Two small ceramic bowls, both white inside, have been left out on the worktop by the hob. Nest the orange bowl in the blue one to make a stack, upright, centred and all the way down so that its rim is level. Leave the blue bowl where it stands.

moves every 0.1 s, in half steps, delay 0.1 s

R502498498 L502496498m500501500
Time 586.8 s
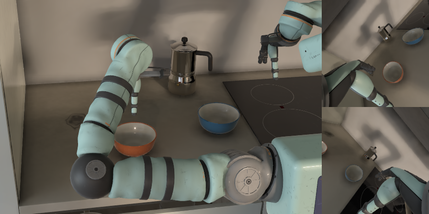C531 R573654568500600500481500598081t513490603i518589604m503590605e652609552 L483668542500600500519500402080t513510603i518411604m503410605e469663460

L497514503t500494501i500506501m500506500
L487542511t500489501i500511501m500512500
L482558515506504499500t500488501i500512501m500512500
L483558513516510500500t500488500i500511500m500512500
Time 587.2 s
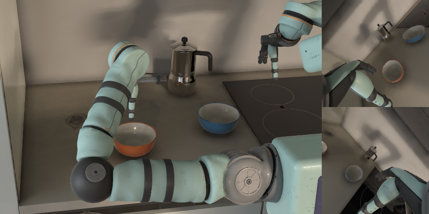C531 R573654568500600500481500598081t513490603i518589604m503590605e652609552 L481675544500600500518500402070t513503605i518420606m504419605e469665459

R503496497 L488548510525514499500t500489500i500511500m500512500
L490538506529518498500t500488500i500511500m500512500
L493532505529520498500t500498500i500500499m500501500
L497530505529520498500t501487498i500507499m500504499
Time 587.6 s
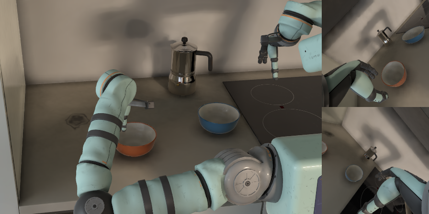C531 R573654568500600500481500598081t513490603i518589604m503590605e652609552 L478685547503598518507518402044t513489605i518433606m504433605e470683455

L497530505531520499500t500499500i500503500m500503500
L497528505531520497500t500497500i500505500m500505500
L497528505530520496500t500487498i500510499m500505499
L499530506529520498500t500499500i500501500m500501500e549588519
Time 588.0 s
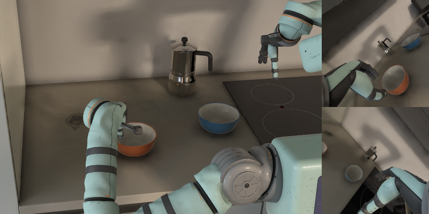C531 R573654568500600500481500598081t513490603i518589604m503590605e652609552 L477692550509591540493541409036t513485604i518437605m504436605e477705455

L499532506531520499500e552584526
L500532508531520499500e552574526
L502534509529518498500e549560527
L502536511525516499500e545550528
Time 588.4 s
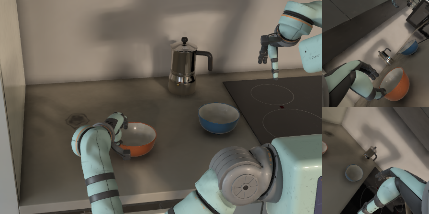C531 R573654568500600500481500598081t513490603i518589604m503590605e652609552 L476700552518580558481560423034t513483604i518437605m504437605e488723460

L503526507516512500500
L503508503
L502498498502500500500
L503496497
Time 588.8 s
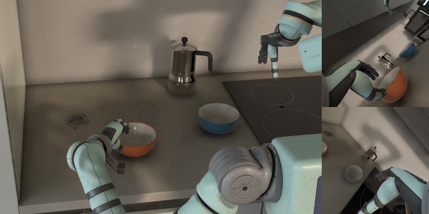C531 R573654568500600500481500598081t513490603i518589604m503590605e652609552 L477704554522573564476568431034t513484604i518437605m504437605e495730464

hold
L503506503t500496500i500504500m500505500
L508522508
L510530510t500496500i500505500m500505500
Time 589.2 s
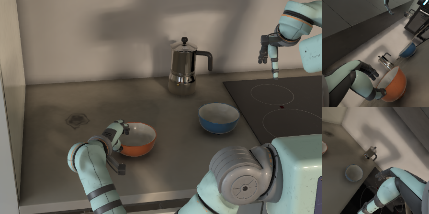C531 R573654568500600500481500598081t513490603i518589604m503590605e652609552 L477706554522573565476568431031t513482604i518439605m504439605e496730464

L510530512t500496500i500505500m500505500
L508526510t500496500i500504500m500505500
L506520508t500496500i500505500m500505500
L505510503t500496500i500505500m500505500
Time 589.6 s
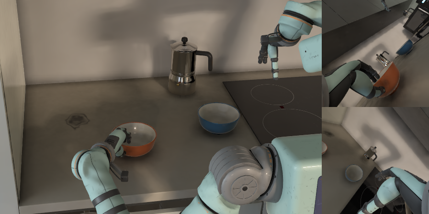C531 R573654568500600500481500598081t513490603i518589604m503590605e652609552 L478713557522573565476568431020t513478604i518445605m504445605e500734465

Lt499496500i500505500m500505500
Lt499496500i500505500m500505500
Lt500496500i500505500m500505500
Lt500496500i500505500m500505500
